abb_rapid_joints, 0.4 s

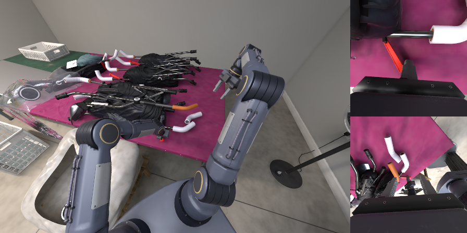R joints 34 23 -16 54 13 101 47, 403 -528 1096, 11 39 -91, -99 9 -8, 60. L joints -34 72 7 78 -45 28 28, 490 -193 785, 25 -25 -94, -70 -71 0, 0. Torso joints 494. Camera 42 -41 1506, 59 -32 -74, -48 -88 0
T_ROB_R: MoveAbsJ [34.2,23.3,-15.8,54.0,13.2,101.2,47.5], vmax, fine, tool0;
T_ROB_R: g_MoveTo 60.3;
T_ROB_L: MoveAbsJ [-34.4,71.8,7.1,78.2,-44.5,28.2,28.2], vmax, fine, tool0;
T_ROB_L: g_MoveTo 0.0;
Set_torso [494.0];

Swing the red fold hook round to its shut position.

T_ROB_L: MoveAbsJ [-28.1,67.6,6.5,84.0,-45.4,25.4,23.8], vmax, fine, tool0;
T_ROB_L: g_MoveTo 0.3;
